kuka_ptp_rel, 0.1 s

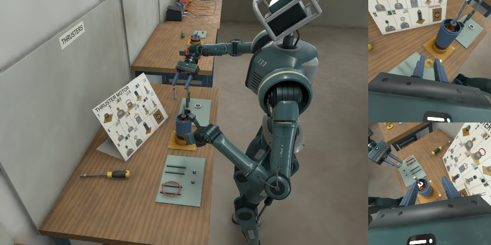R joints 47 56 -48 114 -88 53 -26, 471 -123 294, 30 74 -60, 93 -38 0, 60. L joints -5 37 -11 129 -124 63 -23, 393 141 180, 46 -62 -64, -81 -59 -1, 23. Torso joints 479. Base. Camera 290 1103 990, 10 -79 -60, -99 -13 0

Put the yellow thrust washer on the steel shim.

L: PTP_REL {A1 5.06, A2 -1.99, A3 -2.96, A4 -0.78, A5 0.24, A6 2.68, A7 1.10}
L: GRIP(21.3)
